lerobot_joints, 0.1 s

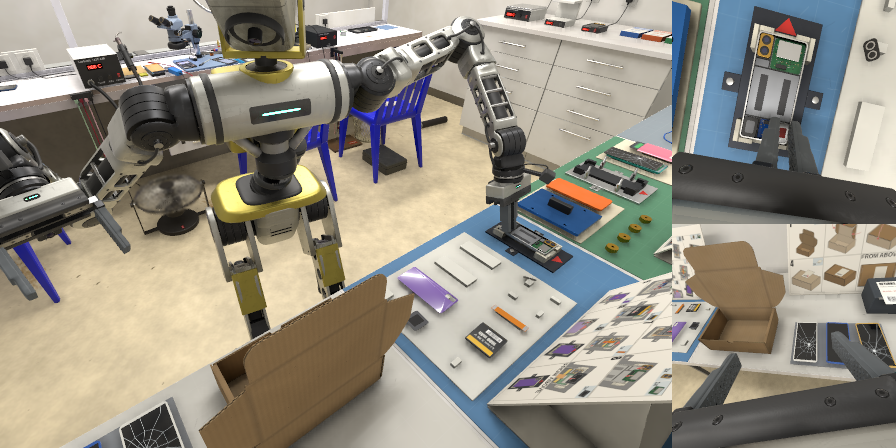R joints -30 35 74 143 -82 84 -20, 287 -358 250, 78 36 -52, 45 -89 5, 110. L joints 48 109 -83 117 -104 38 28, 295 501 38, 32 6 -95, 19 -98 0, 12. Torso joints 372. Base. Camera 766 -195 609, -71 33 -62, 42 91 0
{"right_j1.pos": -30.1, "right_j2.pos": 34.8, "right_j3.pos": 73.5, "right_j4.pos": 143.0, "right_j5.pos": -82.2, "right_j6.pos": 84.5, "right_j7.pos": -20.2, "right_grip.pos": 100, "left_j1.pos": 48.4, "left_j2.pos": 109.2, "left_j3.pos": -82.8, "left_j4.pos": 117.2, "left_j5.pos": -104.1, "left_j6.pos": 38.0, "left_j7.pos": 28.3, "left_grip.pos": 11, "t1.pos": 372.1, "forward.pos": 0.0, "left.pos": 0.0, "turn_left.pos": 0.0}

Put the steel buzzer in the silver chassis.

{"right_j1.pos": -30.1, "right_j2.pos": 34.8, "right_j3.pos": 73.5, "right_j4.pos": 143.1, "right_j5.pos": -82.2, "right_j6.pos": 84.5, "right_j7.pos": -20.2, "right_grip.pos": 100, "left_j1.pos": 48.3, "left_j2.pos": 109.2, "left_j3.pos": -82.9, "left_j4.pos": 117.5, "left_j5.pos": -104.6, "left_j6.pos": 37.9, "left_j7.pos": 28.8, "left_grip.pos": 9, "t1.pos": 372.1, "forward.pos": 0.0, "left.pos": 0.0, "turn_left.pos": 0.0}
